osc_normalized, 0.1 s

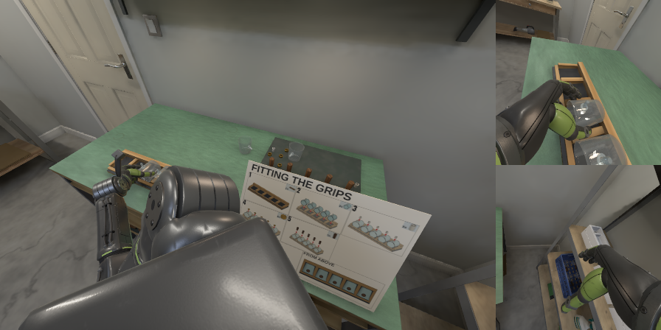R 504 -190 505, 0 0 -100, 100 0 0, 96, tips 15 -12 123, 21 106 124, 4 106 125, -13 107 122, -28 104 102. L -130 700 62, 61 48 -63, 68 -73 10, 63, tips 15 -7 125, 24 -85 125, 7 -86 126, -10 -41 61, -22 -40 55. Base. Head 66 46. Camera 52 74 615, 28 63 -72, 91 -41 0

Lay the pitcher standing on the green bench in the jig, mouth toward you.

[0.000, 0.000, 0.000, 0.000, 0.000, 0.000, -1.00, 0.000, 0.000, 0.000, 0.000, 0.000, 0.000, 0.000, 0.000, 0.000, 0.000, 0.000, 0.000, 0.000, 0.000, 0.000, 0.000, 0.000, 0.000, 0.000, 0.000, 0.000, -0.27, 0.000, 0.000, 0.000, 0.000, 0.000, 0.000, 0.000, 0.000, 0.000, 0.000, 0.000, 0.000, 0.000, 0.000, 0.000, 0.000, 0.000, 0.000, 0.000, 0.000]
